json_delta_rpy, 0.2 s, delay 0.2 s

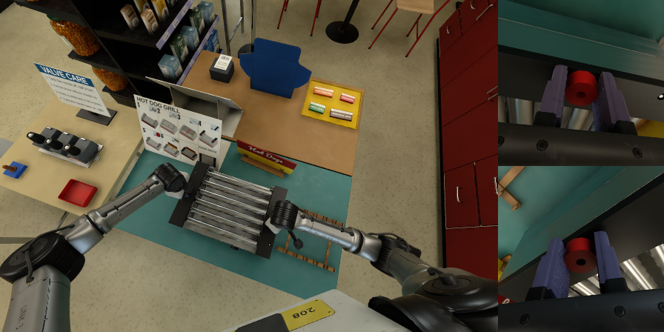R 249 -139 169, 0 0 -100, -46 89 0, 28. L 474 176 170, 0 0 -100, 85 -53 0, 29. Base. Head -17 69. Camera 213 -16 942, 34 -11 -93, -29 -96 0

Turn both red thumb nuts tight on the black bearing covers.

{"right": {"rotation": {"roll": 0.0, "pitch": 0.1, "yaw": -23.3}, "grip": 0.00}, "left": {"position": {"x": 0.3, "y": -1.0, "z": -0.2}, "rotation": {"roll": 0.0, "pitch": 0.0, "yaw": -23.2}, "grip": 0.00}}
